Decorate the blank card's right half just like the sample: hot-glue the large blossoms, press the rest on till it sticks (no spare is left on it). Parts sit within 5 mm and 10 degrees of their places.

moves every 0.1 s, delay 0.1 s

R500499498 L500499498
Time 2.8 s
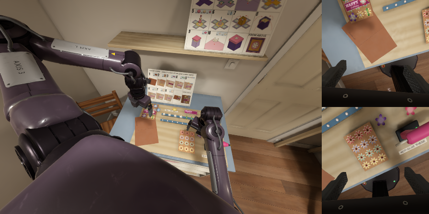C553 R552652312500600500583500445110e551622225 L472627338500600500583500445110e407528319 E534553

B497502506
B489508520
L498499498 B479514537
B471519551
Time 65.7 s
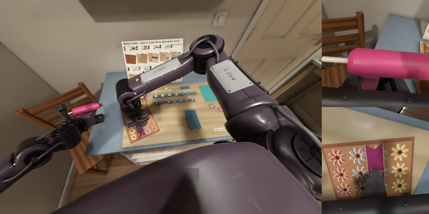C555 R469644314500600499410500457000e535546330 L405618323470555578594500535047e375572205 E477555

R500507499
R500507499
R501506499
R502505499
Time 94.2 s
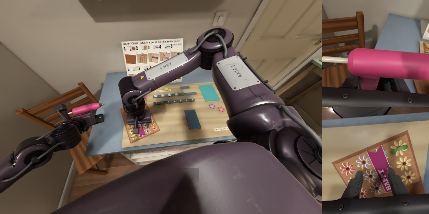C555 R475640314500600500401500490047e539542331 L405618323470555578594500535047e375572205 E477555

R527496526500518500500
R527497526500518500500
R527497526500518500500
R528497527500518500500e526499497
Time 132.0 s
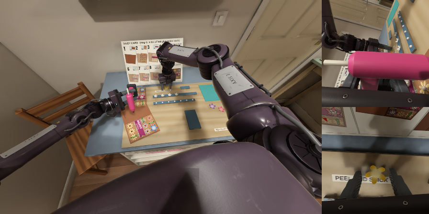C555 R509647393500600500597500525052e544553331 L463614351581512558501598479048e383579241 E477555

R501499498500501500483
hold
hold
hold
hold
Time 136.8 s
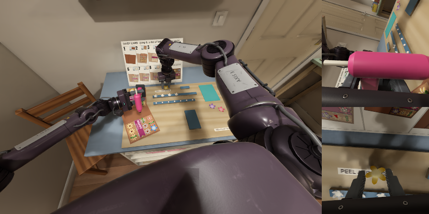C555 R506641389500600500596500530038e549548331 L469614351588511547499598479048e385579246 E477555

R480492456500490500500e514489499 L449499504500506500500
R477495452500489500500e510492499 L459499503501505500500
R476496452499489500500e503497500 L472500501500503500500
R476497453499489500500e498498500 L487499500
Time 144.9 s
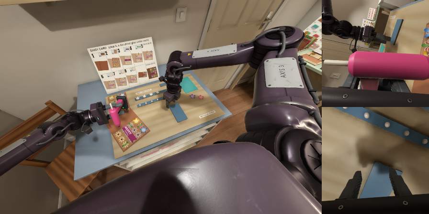C555 R520638354500600500563500577052e583539323 L450614327591511540497598480048e375572226 E477555

R548503527500496500500
R548503526500496499500e512501493
R547504526500496499500e508500495
R544504525501496500500
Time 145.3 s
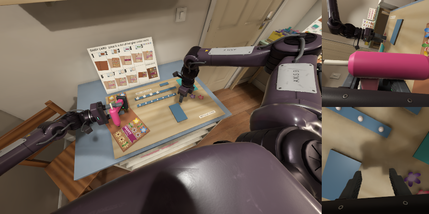C555 R538640365500600500559500581052e589540320 L450614327591511540497598480048e375572226 E477555

R536504520501497500500
R525502513500498500500e503507499
R513501506
hold
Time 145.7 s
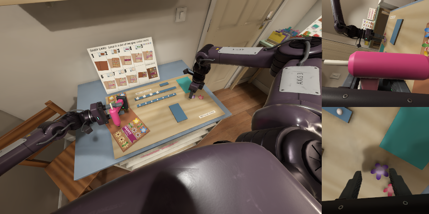C555 R554642374499600500555501583052e593542317 L450614327591511540497598480048e375572226 E477555

hold
hold
hold
hold
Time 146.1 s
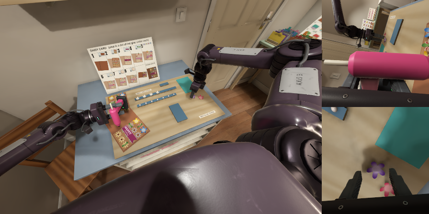C555 R555642375500600500555501583052e593543317 L450614327591511540497598480048e375572226 E477555

hold
R499499498
hold
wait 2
R501504500501500499500
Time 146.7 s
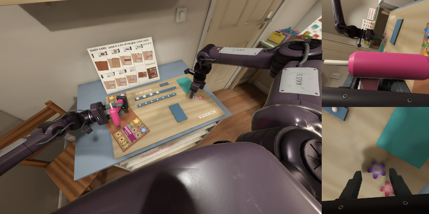C555 R555642374500600500555501584052e593543317 L450614327591511540497598480048e375572226 E477555

R501508500
R500510499
R500509499
R500506499
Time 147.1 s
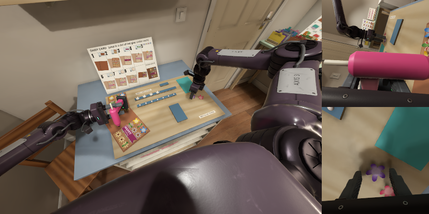C555 R555645375501600500555499584052e592544318 L450614327591511540497598480048e375572226 E477555

hold
hold
R500498499500501500483
hold
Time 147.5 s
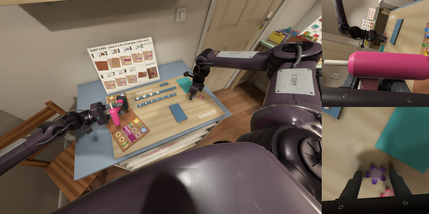C555 R555647375500600500555499583052e592545318 L450614327591511540497598480048e375572226 E477555

hold
hold
hold
hold
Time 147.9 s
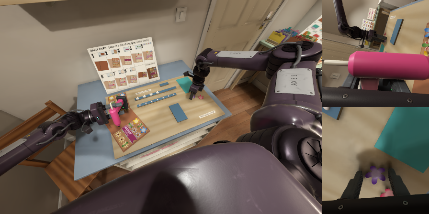C555 R555647375500600500556500583038e592545318 L450614327591511540497598480048e375572226 E477555

hold
hold
R501493498500500500496 L495501490
R499488497500499500500 L490505483
R488483491501495500500 L491509484500499500500
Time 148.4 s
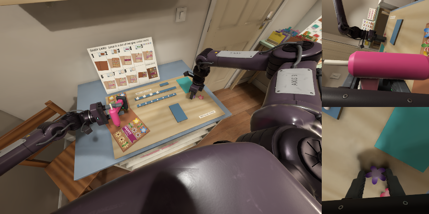C555 R555645374500600500556500583038e593544317 L448615325591511540497598479048e374571223 E477555

R475482483500490500500 L495511491
R464486478500487500500 L498508496
R458492474500486500500e487494508
R456494472500486500500e483493510
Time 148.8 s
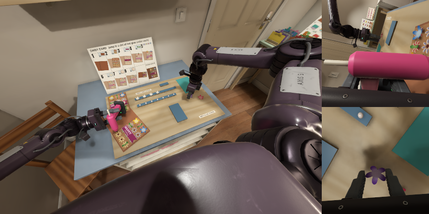C555 R545639369500600501544499590038e592542318 L447619322591511541497598479048e374572222 E477555

R456494472500486500500e481494511
R456495471499486500500e476496513
R456497471499485500500e475496513
R456498472500486501500e471498513
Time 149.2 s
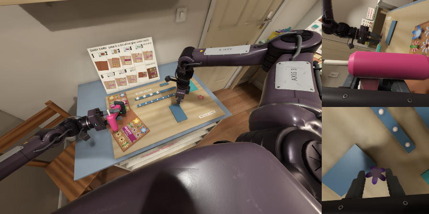C555 R523637355501600500521499598038e582539324 L447619322591511541497598479048e374572222 E477555

R455499472500486501500e468498513
R456500472500486500500e464499513
R456501472500486500500e462501512
R457503473500486500500e460502510
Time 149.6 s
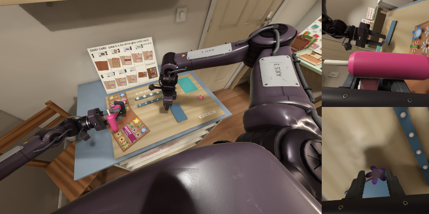C555 R504637343501600501499499600038e567538329 L447619322591511541497598479048e374572222 E477555

R459502474500486500500e459500507
R468502479500489501500
R478500486500493501500
R490500493
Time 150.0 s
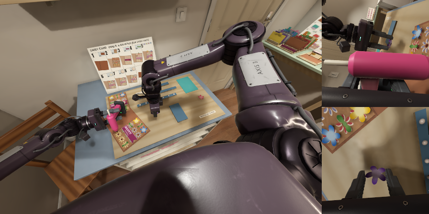C555 R488638333500600501481499598038e554538331 L447619322591511541497598479048e375571222 E477555

R498500497
hold
hold
hold
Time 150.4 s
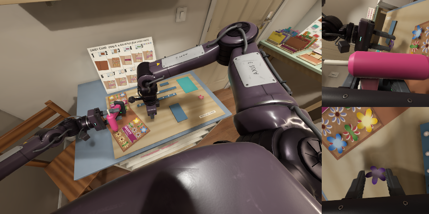C555 R485638332500600500480500598038e553538331 L447619322591511541497598479048e374571222 E477555

hold
R502499500
R503499501
hold
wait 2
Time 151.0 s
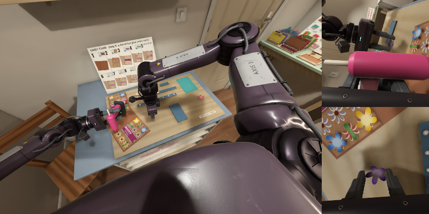C555 R486638332500600500480500598038e554538331 L447619322591511541497598479048e375571222 E477555

L501505499
L502511499500501501490
L502508499
hold
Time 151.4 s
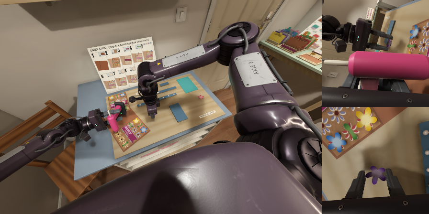C555 R486638332500600501480499598038e554538331 L447622322591512540496598479048e375573223 E477555

R501500499 L501500499500500500495
L501499499500500500506
hold
hold
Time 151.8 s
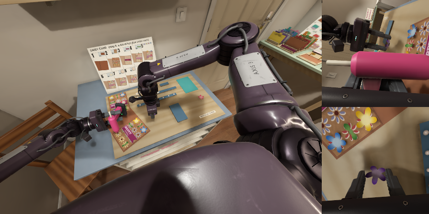C555 R486638332500600501480500598038e553538331 L447622322591512540496598479042e375573223 E477555

hold
hold
hold
hold
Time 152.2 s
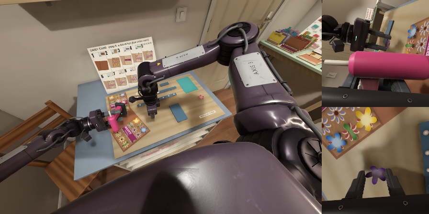C555 R486638332500600500480500598038e553538331 L447622322591512540496598479048e375573223 E477555

L501499499501500500497
L502496499501500500509
L502489499500500500500
L501483505
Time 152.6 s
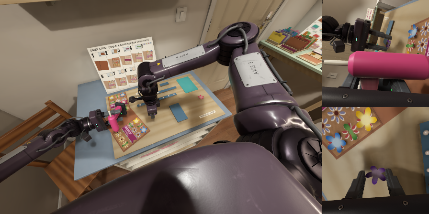C555 R486638332500600500480500598038e554538331 L447620322591512540497598479046e375572222 E477555

L500481517
L500484529
L500490539
R495500496500497500500 L500494545
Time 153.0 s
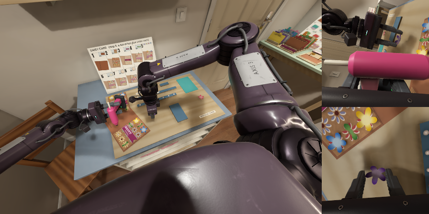C555 R486638332500600501480499598038e553538331 L447614334591512540497598479048e377572231 E477555

R483499490500493500500 L499497545
R471500483500489500500 L498498544
R463501478500485500500e461501498 L498499543
R458501475500483500500e456500495 L499500536
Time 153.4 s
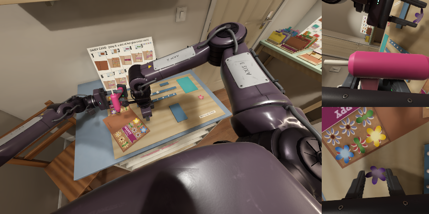C555 R474639326500600500464500593038e541539330 L446614354591511539497598479048e384574248 E477555

R457502475500483501500e453502491 L500499526
R458503476500484501500e456504489 L500499514
R459504476500484500500e456506486 L501499505
R465504479500486500500e461506485
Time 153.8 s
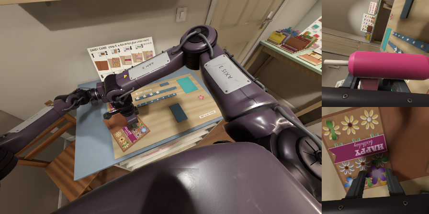C555 R458640316500600500444500583038e526539327 L445614362591512539497598479048e389575255 E477555

R474503484500490501500e473504488
R485501491500494501500 L501498499
hold
hold
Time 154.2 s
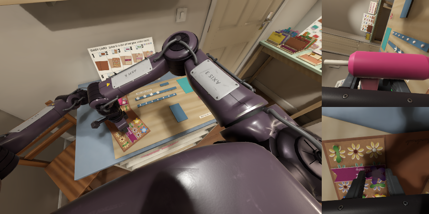C555 R447642311500600500433500574038e514541322 L446615362591512540497598479048e390575256 E477555

hold
R501499499
R495501494
R486503486
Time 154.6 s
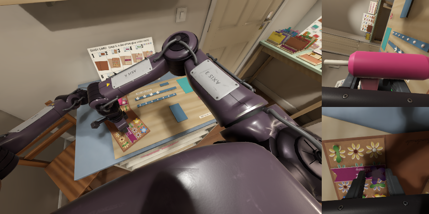C555 R447642311500600500433500575038e514541322 L445615362591512540497598479048e389575256 E477555

R483505482
R485508484
R490509489
R497507496
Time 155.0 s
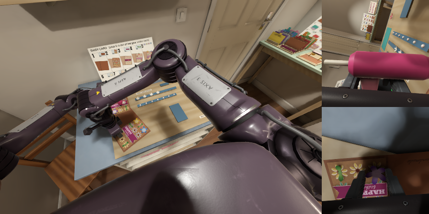C555 R440646304500600500433500575038e506545317 L446615362591512540497598479048e390575256 E477555

R501504499
R502502500500499500500
hold
hold
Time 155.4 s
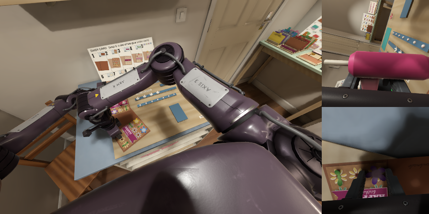C555 R439647304500600500433500574038e505546317 L445615362591512540496598479048e390575256 E477555

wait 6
R502501500
R502500500
R502500500500500500510
R502499500500500500506
hold
hold
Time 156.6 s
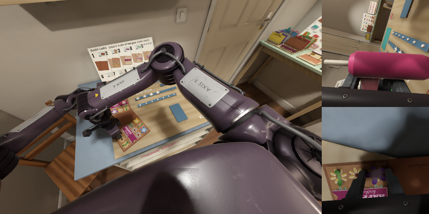C555 R439646304500600500433500574039e505545317 L446615362591512540497598479048e390575256 E477555

hold
hold
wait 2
R502494499
R504488500500500500508
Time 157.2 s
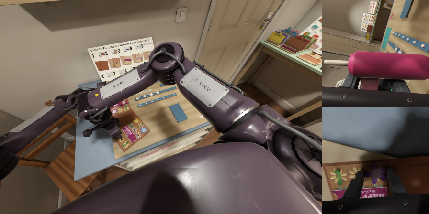C555 R439646304500600500433500574044e505545317 L446615362591512540497598479048e390575256 E477555

R516486506
R531487514500501500500e526488515
R542491521e538489520
R548495524500501500500e544492520
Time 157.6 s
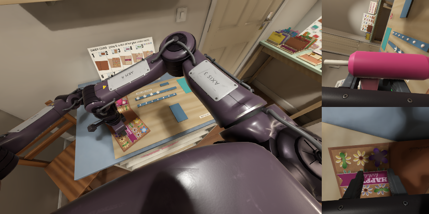C555 R449640308500600500433500575048e512541321 L446614362591512540497598479048e390574256 E477555

R550497524500502500500e546493517
R549497524e546493513
R549497523500501500500e545493509
R549497523
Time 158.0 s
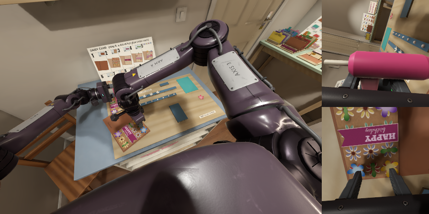C555 R469639319500600500435500576052e533537328 L445614362591512540497598479048e389574255 E477555

R549497524500501500500
R549498525
R549498525500501500500
R549499524500502499500e542498494
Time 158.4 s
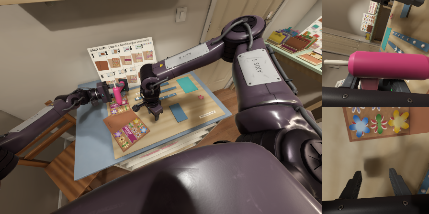C555 R494638332499600500436500577052e560535329 L445614362591512540496598479048e389575255 E477555

R549499524e539497491
R548500524500501500500e537500489
R548501524500501500500e540506487
R549501524501501500500e537512486
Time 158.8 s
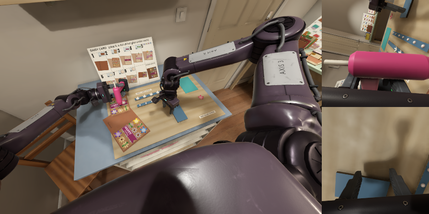C555 R515639343499600500438500578052e579535324 L445614362591512540496598479048e389575255 E477555

R549501524501502499500
R549501524
R547502524500501500500
R548503524500501500500e521512487
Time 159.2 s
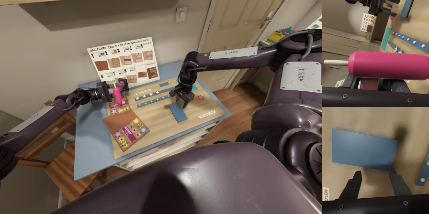C555 R534639353500600500439500579052e590538319 L445614362591512540496598479048e389574255 E477555

R549503524
R548502524501502500500
R547502524
R545502522500501499500
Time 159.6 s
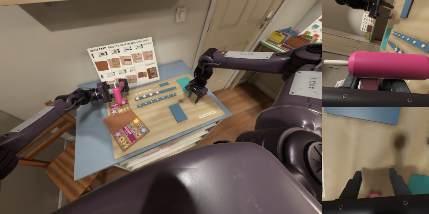C555 R557641366499600500441499581052e600543311 L445615362591512540496598479048e389575255 E477555

R536501517500501499500
R525500512
R513500506
hold
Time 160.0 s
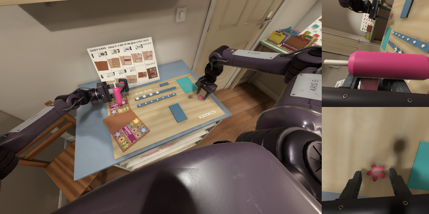C555 R569642372499600500441500581052e601544310 L445615362591512540496598479048e389575255 E477555

hold
hold
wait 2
R499498498
R498498498
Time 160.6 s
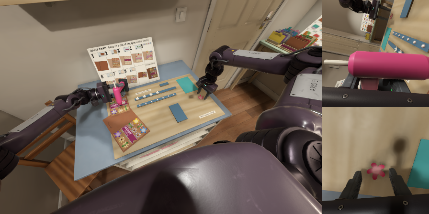C555 R569642372500600500441500581052e601544310 L445615362591512540496598479048e389575255 E477555

R498498498
hold
hold
hold
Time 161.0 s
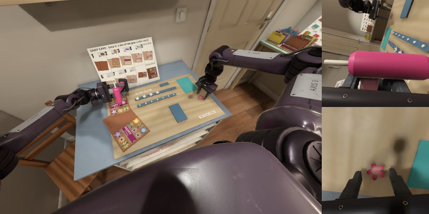C555 R569642372500600500442500581052e601544310 L445615362591512540496598479048e389575255 E477555

R501504500
R502509501
R502510500
R501509499
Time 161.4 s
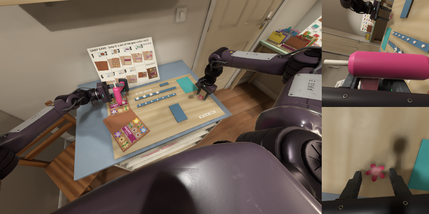C555 R570646372500600500442500581052e600545311 L445615362591512540496598479048e389575255 E477555

R500505498
R499501498
hold
R499498499500501500483
hold
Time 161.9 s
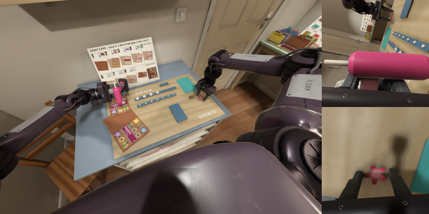C555 R570647372500600500442500581052e600545311 L445615362591512540496598479048e389575255 E477555

hold
hold
hold
hold
R500493498500500500496 L505498487500499500500
